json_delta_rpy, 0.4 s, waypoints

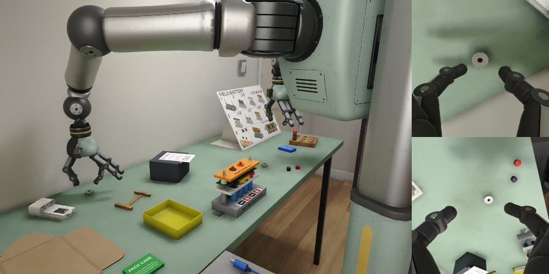R 447 -160 176, 0 -1 -100, -100 1 0, 62, tips 0 -41 138, 23 102 129, 0 39 140, -23 101 131. L 523 556 52, -1 -1 -100, 34 94 -1, 42, tips 0 34 145, 23 -102 129, 0 -26 147, -23 -102 129. Base. Camera -394 630 428, 84 -46 -27, -48 -88 -1

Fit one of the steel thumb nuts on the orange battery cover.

{"right": {"position": {"x": 0.2, "y": 0.1, "z": -0.1}, "thumb": {"thumb_x": 0.0, "thumb_y": -0.4, "thumb_z": 0.0}, "index": {"index_x": 0.0, "index_y": -0.1, "index_z": 0.0}, "middle": {"middle_x": 0.0, "middle_y": 0.6, "middle_z": 0.4}, "ring": {"ring_x": 0.0, "ring_y": 2.3, "ring_z": -2.2}}, "left": {"position": {"x": -0.9, "y": -0.4, "z": -15.1}, "rotation": {"roll": 0.2, "pitch": -0.1, "yaw": -0.1}, "grip": 0.28, "thumb": {"thumb_x": 0.0, "thumb_y": -7.2, "thumb_z": -1.2}, "index": {"index_x": 0.0, "index_y": 0.8, "index_z": 1.4}, "middle": {"middle_x": 0.0, "middle_y": 7.0, "middle_z": -1.8}, "ring": {"ring_x": 0.0, "ring_y": 1.0, "ring_z": 1.6}}, "base": {"forward": 0.0, "left": -0.1, "turn_left": 0.0}}
